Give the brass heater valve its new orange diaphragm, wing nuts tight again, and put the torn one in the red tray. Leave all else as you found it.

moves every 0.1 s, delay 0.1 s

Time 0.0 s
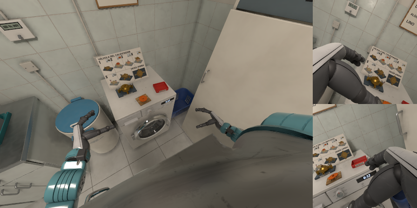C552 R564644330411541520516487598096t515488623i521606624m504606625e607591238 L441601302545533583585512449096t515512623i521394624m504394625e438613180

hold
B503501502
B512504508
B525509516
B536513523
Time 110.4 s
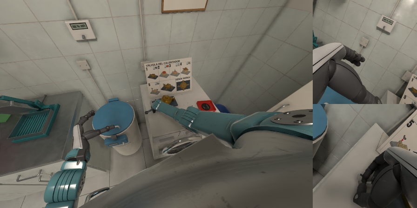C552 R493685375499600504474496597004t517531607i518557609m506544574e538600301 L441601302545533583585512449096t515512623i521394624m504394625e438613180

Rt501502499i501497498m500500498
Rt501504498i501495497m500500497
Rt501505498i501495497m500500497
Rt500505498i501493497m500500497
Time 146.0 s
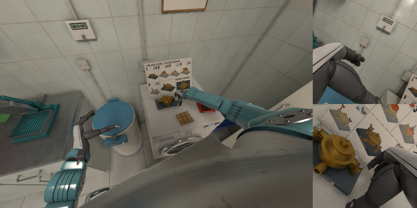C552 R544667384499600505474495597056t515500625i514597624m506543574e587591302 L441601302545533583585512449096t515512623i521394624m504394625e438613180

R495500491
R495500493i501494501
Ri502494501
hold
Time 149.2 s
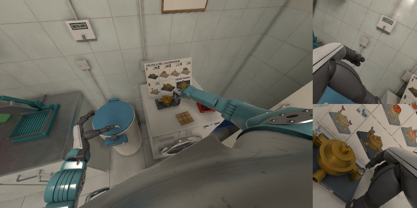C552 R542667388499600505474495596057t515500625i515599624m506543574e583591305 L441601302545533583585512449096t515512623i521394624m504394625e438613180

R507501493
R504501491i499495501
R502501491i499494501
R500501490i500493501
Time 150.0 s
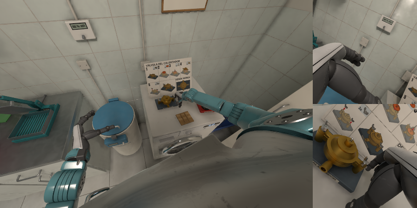C552 R542667381499600505475495597054t515500625i513594625m506543574e587592300 L441601302545533583585512449096t515512623i521394624m504394625e438613180

R488501497
R487501500i502497501
R488500502i502500501
R490500505i502502500
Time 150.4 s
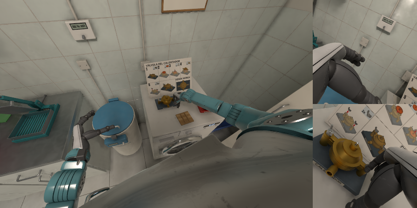C552 R539667381499600505475495597051t515500625i514589626m506543574e585593300 L441601302545533583585512449096t515512623i521394624m504394625e438613181

R491500507i502503500
R492499509i502505500
R495499510i502506499
R498499511i501507499
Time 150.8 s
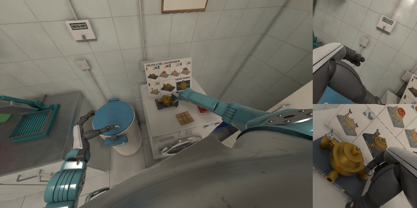C552 R536668384499600505475495597051t515500625i516588627m506543574e582593302 L441601302545533583585512449096t515512623i521394624m504394625e438613181

R501499511i500509499
R504499510i499510499
R507499508i499508498
R509499506i498506498
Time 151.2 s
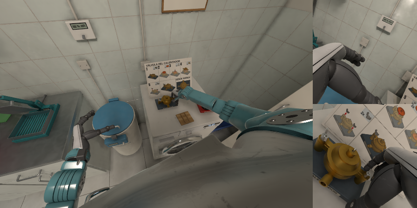C552 R538668387499600505474495596054t515500625i517595626m506543574e580592305 L441601302545533583585512449096t515512623i521394624m504394625e438613180

R510499504
R510499502
R510499499i497500500
R509499496i497498500
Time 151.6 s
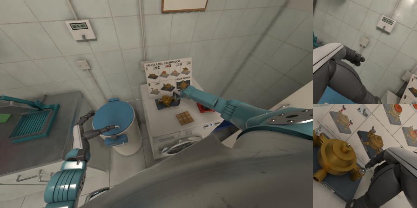C552 R542668388499600505474495596057t515500625i516600624m506543574e582591304 L441601302545533583585512449096t515512623i521394624m504394625e438613180

R507500494i498496501
R505500492i499495501
R502500491i499494501
R500500490i499493501
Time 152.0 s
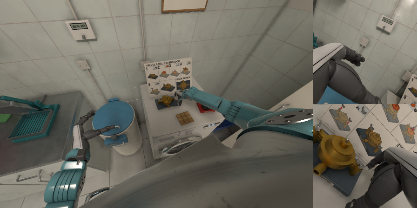C552 R544667385499600505474495596057t515500625i514599624m506543574e586591302 L441601302545533583585512449096t515512623i521394624m504394625e438613180

R498500491i500492501
R496501491
Ri502491502
Ri502490502
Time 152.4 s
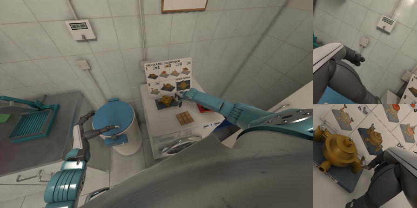C552 R543667382499600505475495597057t515500625i513599624m506543574e587592300 L441601302545533583585512449096t515512623i521394624m504394625e438613180

Ri503488503
Ri503487503
Ri503487502
R497501496i503486502
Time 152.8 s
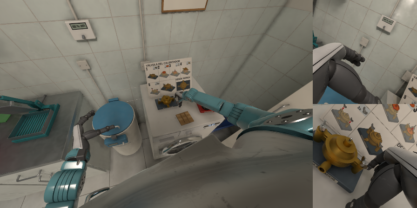C552 R543667382499600505475494597056t515500625i513598625m506543574e587592300 L441601302545533583585512449096t515512623i521394624m504394625e438613180

Ri503486502
Ri504486502
hold
hold
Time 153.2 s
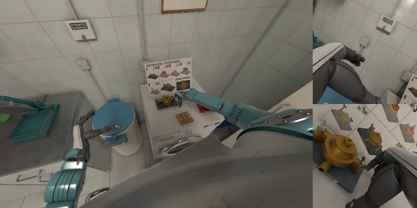C552 R543667382499600505475494597055t515500625i515596625m506543574e587592300 L441601302545533583585512449096t515512623i521394624m504394625e438613180

Ri503486502
R497501497i503485501
R499501500
R500500503
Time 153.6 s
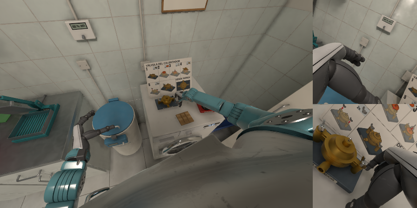C552 R543667383499600505475494597054t515500625i515594625m506543574e587592300 L441601302545533583585512449096t515512623i521394624m504394625e438613180

R500498504i502488501
R499494504i501491501
R498489503i501495501
R497483502i500499500e508490504
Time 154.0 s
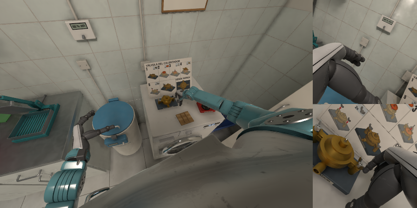C552 R544665385499600505475495597048t515500625i517583627m506543574e587590302 L441601302545533583585512449096t515512623i521394624m504394625e438613180

R498477500i500504500
R502473495502501500500i499508499
R505472487504503501500i498509499
R509473477507505501500i498507499
